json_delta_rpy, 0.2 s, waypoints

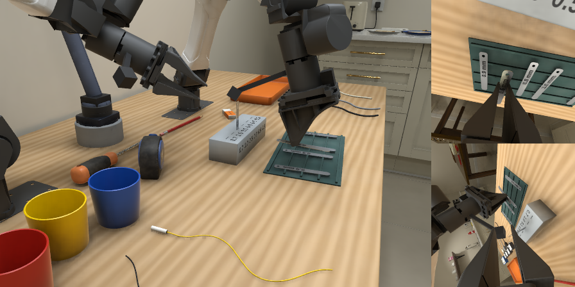R 265 -34 152, 75 47 -47, -38 -27 -88, 24. L 417 68 51, 33 -1 -94, -4 100 -2, 12. Camera 536 -546 292, -39 84 -38, 91 42 1

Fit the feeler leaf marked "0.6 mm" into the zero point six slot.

{"right": {"position": {"x": 0.1, "y": 0.7, "z": -0.2}, "rotation": {"roll": 0.1, "pitch": 0.1, "yaw": -0.1}}, "left": {"position": {"x": -24.1, "y": -8.6, "z": 18.9}, "rotation": {"roll": -3.5, "pitch": 5.4, "yaw": 0.6}, "grip": 0.02}}
